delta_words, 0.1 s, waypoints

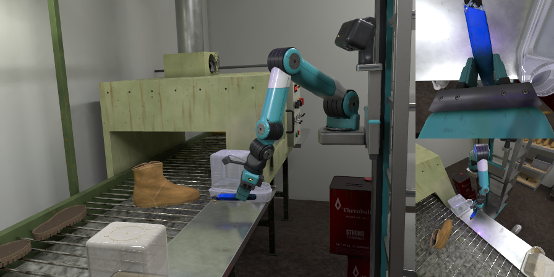R 101 457 1404, -38 90 19, 14 -14 98, 33. Camera 523, -1 17 98, 100 5 0

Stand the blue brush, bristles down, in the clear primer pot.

R right 5 up 10 tipaway 6 ccw 8 tipright 1 close 10
